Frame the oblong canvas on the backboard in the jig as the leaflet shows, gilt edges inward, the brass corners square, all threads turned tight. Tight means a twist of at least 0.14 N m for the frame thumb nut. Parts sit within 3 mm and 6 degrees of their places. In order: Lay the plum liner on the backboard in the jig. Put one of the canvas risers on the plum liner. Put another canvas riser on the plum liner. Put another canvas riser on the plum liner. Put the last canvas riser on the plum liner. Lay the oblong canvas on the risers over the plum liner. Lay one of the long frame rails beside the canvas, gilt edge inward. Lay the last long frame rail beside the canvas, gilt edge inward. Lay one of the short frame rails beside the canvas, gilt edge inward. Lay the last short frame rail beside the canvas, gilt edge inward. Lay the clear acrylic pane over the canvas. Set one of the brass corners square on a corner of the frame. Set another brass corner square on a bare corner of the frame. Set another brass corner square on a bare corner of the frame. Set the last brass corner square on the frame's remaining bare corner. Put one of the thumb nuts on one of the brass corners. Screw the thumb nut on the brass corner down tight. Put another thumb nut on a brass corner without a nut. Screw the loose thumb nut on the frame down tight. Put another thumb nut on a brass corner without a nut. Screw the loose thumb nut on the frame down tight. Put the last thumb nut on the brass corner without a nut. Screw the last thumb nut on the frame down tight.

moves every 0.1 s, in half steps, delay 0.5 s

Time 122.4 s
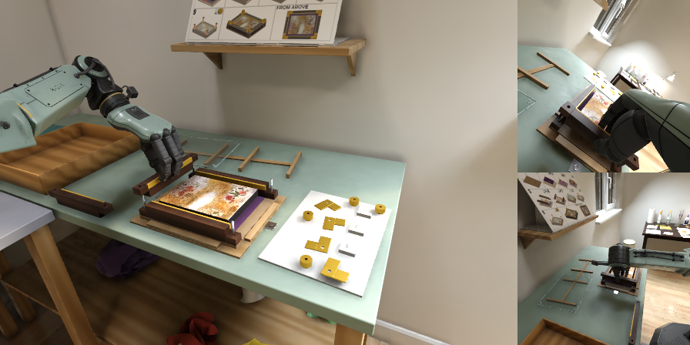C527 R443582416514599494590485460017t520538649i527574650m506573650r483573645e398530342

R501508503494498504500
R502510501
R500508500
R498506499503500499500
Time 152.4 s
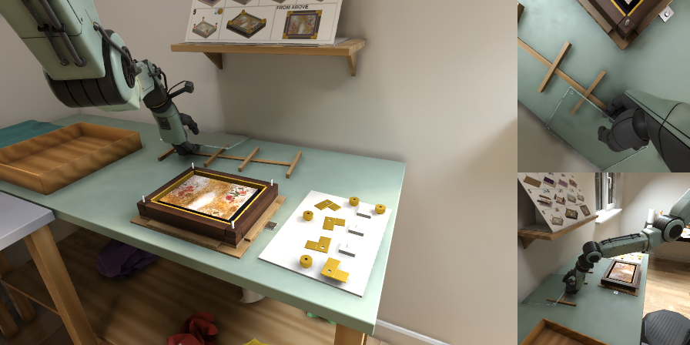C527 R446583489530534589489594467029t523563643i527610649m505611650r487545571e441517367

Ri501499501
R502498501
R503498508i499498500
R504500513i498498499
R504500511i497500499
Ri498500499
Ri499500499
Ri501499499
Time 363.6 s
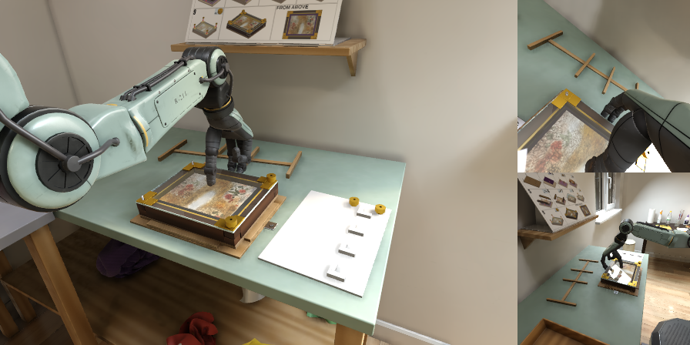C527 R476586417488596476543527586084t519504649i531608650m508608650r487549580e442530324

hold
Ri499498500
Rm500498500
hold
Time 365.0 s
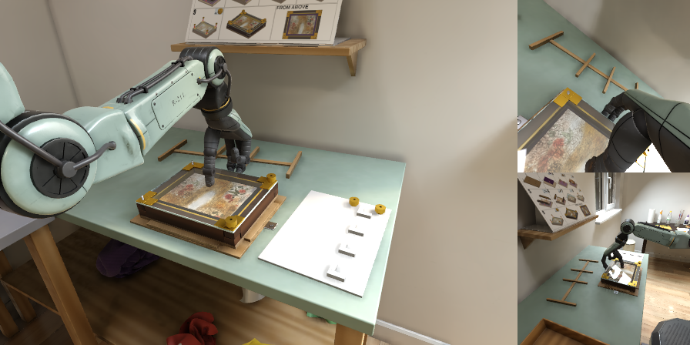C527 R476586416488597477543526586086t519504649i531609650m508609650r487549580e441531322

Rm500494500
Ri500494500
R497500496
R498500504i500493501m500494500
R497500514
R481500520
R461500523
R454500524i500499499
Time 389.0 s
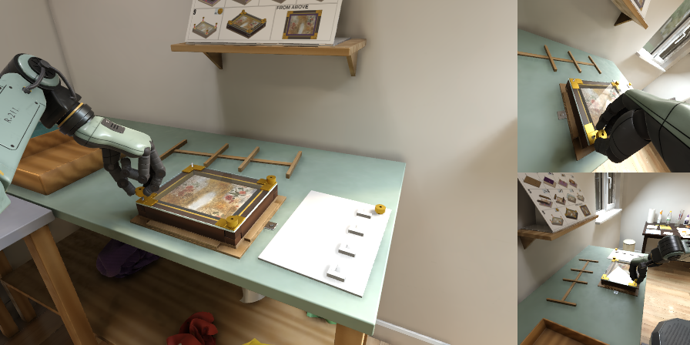C527 R434581395500600500597500523013t519540648i530571649m508574649r487552568e422539300

R501500503
R502500505
R501500507
R499502506
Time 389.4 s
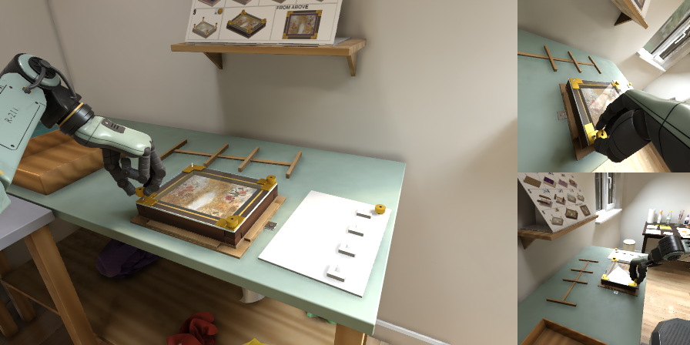C527 R434581395500600500597500523013t520540648i531571650m508573650r487552568e422539300

R500504504
R499508502
R500510500
R500510500
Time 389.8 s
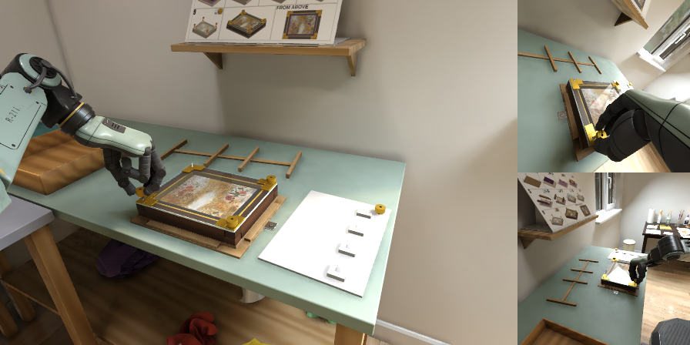C527 R434581395500600500597500523013t520540649i531571650m508573650r487552568e422539301

R500510500t500507498m499496498
R500514500t501508498m499495498
Rt501509497i500497499
hold
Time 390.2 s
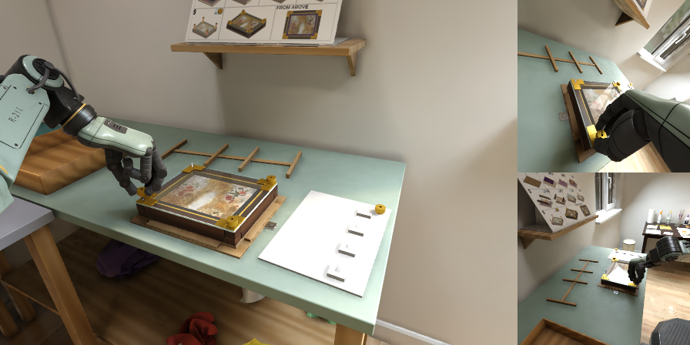C527 R434582396500600500597500523013t520540649i531571650m508573650r487552568e422539302

R500500500i499497499
hold
hold
hold
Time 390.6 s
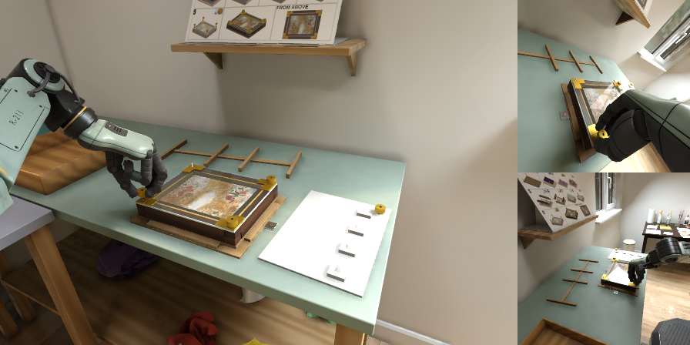C527 R434583396500600500597500523012t519540648i531571650m508573649r487552568e422539301

hold
hold
R500492500t501504499i500498499m500497499
R501484498
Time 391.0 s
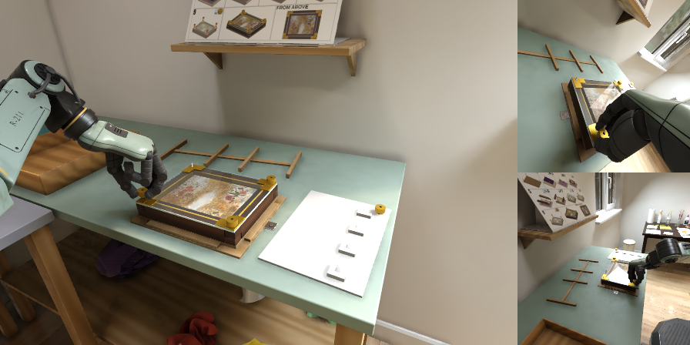C527 R434583396500600500597500524011t519541648i531571650m507572649r487552568e422539301

R502486492
R504492488t500505499
R503496490
hold
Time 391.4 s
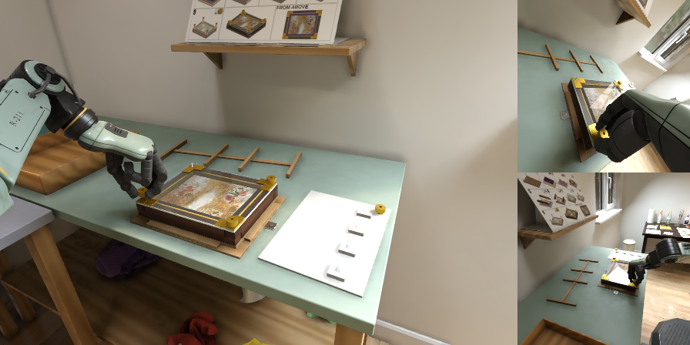C527 R434583396500600500597500523011t519541648i531571650m507572649r487552568e422539301

hold
hold
hold
hold
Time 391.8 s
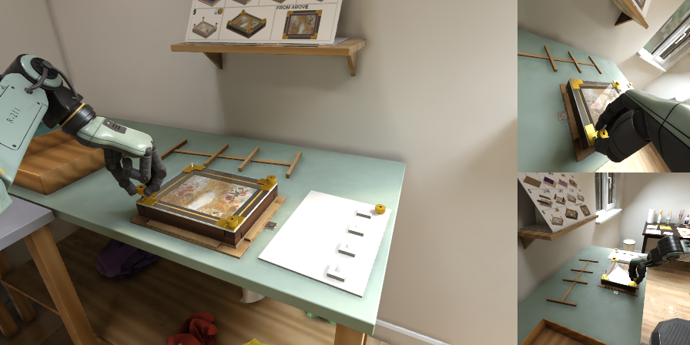C527 R435581395500600500597500524012t520540648i531571650m507572649r487552568e422539300

hold
R499500502
R497502505498500499500
R496504507496500498500
R496504507494500499500
R498502508
R498502508496500498500
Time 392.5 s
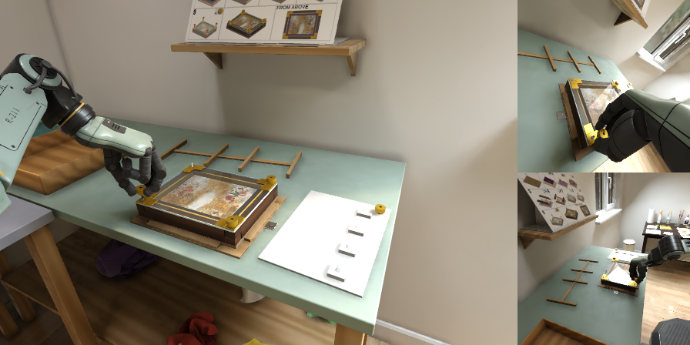C527 R435581394500600500597500523012t520540648i531571650m507572649r487552568e422539300

R497504505496500498500
R499508502
R500510500
R501510498
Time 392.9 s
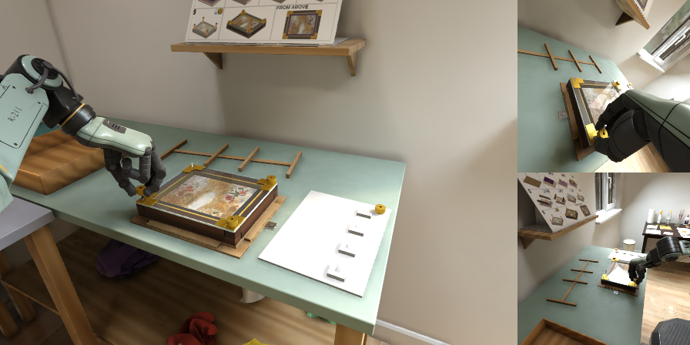C527 R434581396501600497597500524012t520540648i531571650m507572649r487552568e421539303

R500508500
R500510500
R500508500
hold
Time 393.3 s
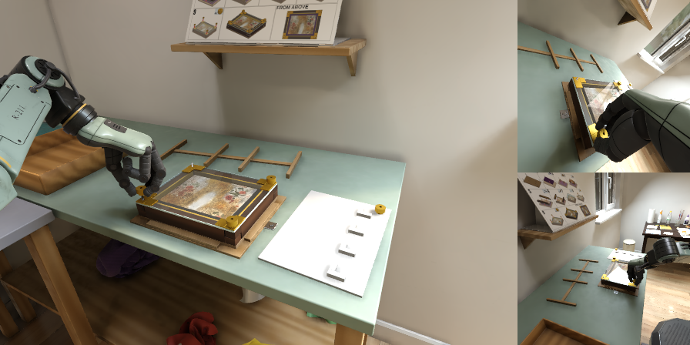C527 R434583397502600495597500524012t520540648i531571650m507572649r487552568e421538305

Rt500508498i499498499
Rt500509497i499497499
hold
hold
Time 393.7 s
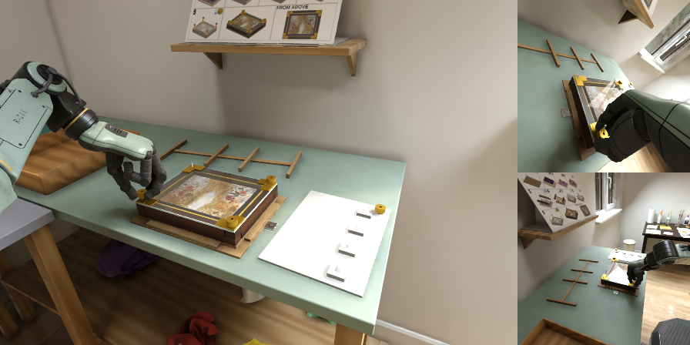C527 R434585397502600495597500523012t520540648i531571650m507572649r487552568e421538304

Rt501509498
Rt500504499i500498500m500498500
R501500498502500501500t499500500i500501500m500499500
R501498498504500500500t500499500m500501500
R501498498504500500500
R501498498504500500500t500499500i500501500m500502500
R503496499505500498500i500501500m500502500
R506496501504500500500t500495500i500506500m500505500r500500501
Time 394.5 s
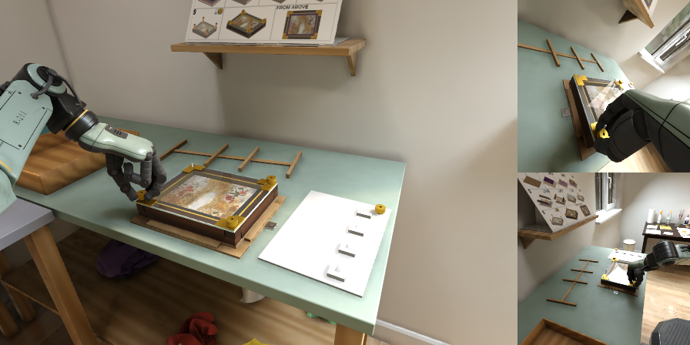C527 R434585397502600495597499523012t519540648i531570650m507572649r487552568e421538304

R506498501t500491499i500510500m500509500r500498505
R506500501t500486499i500512500m500511500r500497508
R506500501t500487500i500512500m501512500r500497508
R505500503t500489501i500512501m501511501r500499506
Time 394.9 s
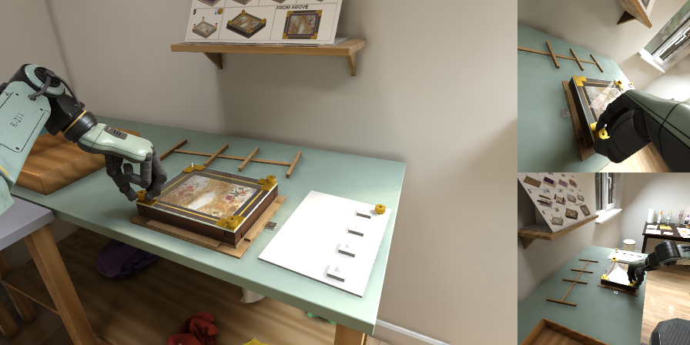C527 R434585396502600498597499523015t519538648i531572649m507573649r487552568e421539302

R505500503t500491501i500511501m500511501
R506500501t500491500i500511500m500511500r500500502
R506500501t500490500i500511500m500511500
R506500501t500489500i500511500m500511500r500500501
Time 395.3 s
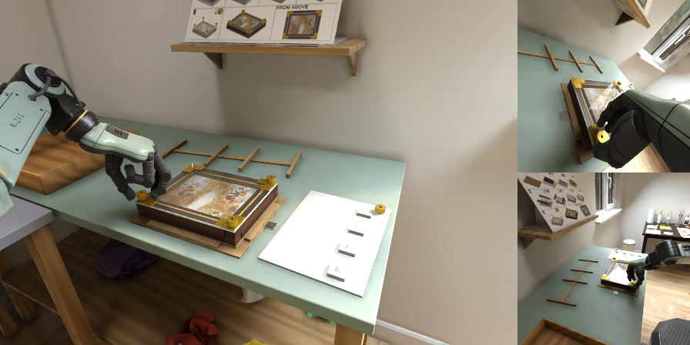C527 R435584397502600500597498523039t519526648i531584649m507584649r487549574e422539301

R506500501m500507500
R506500501
R506500501
R506500501
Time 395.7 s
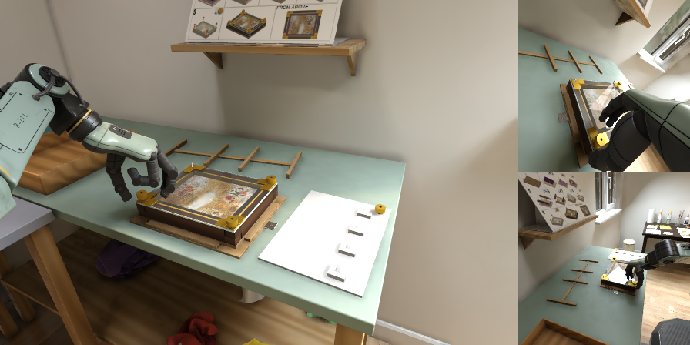C527 R436584397502600500597498523062t519515649i531597650m508597650r487549579e422539302

R505500503
R505500503
R506500501
R506500501
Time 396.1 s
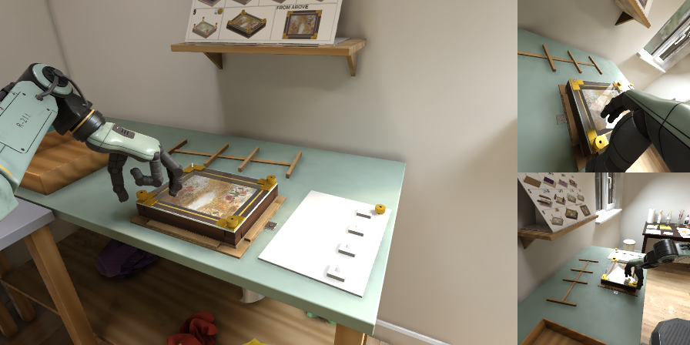C527 R438584397502600500597498523083t519505649i531607650m508608650r487549580e422539302

R506500501
R506500501
R506500501
R505500503
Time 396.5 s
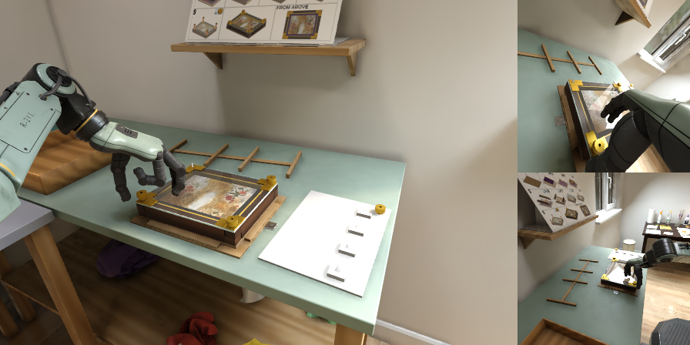C527 R439584398502600500597498523084t519504649i531608650m508608650r487549580e422539302

R504500502
R504500502
R508500502
R510500507
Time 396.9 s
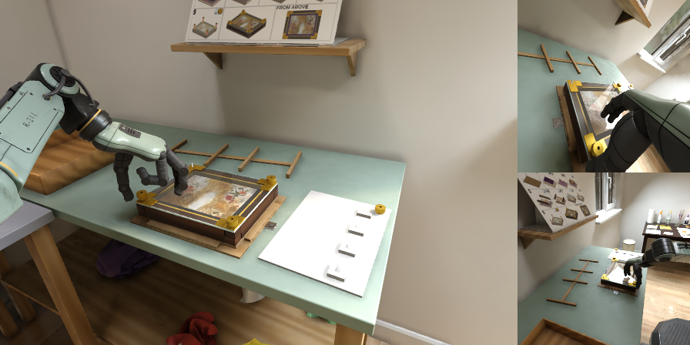C527 R441584398502600500597498523084t519504649i531608650m508608650r487549580e423539302

R512500517
R514500521t501502500
R518500518t502505501
R521500511501500498500t503508501
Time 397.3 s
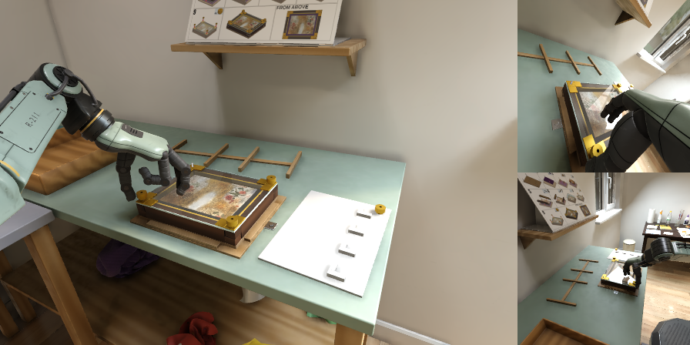C527 R442584398502600500597498523084t519504649i531608650m508608650r487549580e423539302

R525498504t501510501
R525498495t499512501
R521500484t496512501
R514502476t493508500
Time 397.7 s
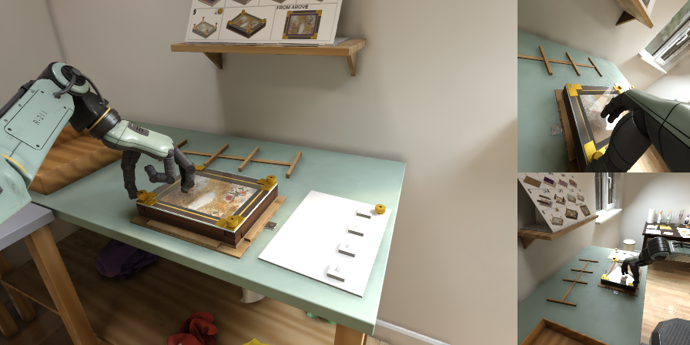C527 R444585402501600500597499524090t518498648i531608650m508608650r487549580e423538305

R505502473t491504499
R495502475t491499499
R484502479t492494499
R479502485t494491500
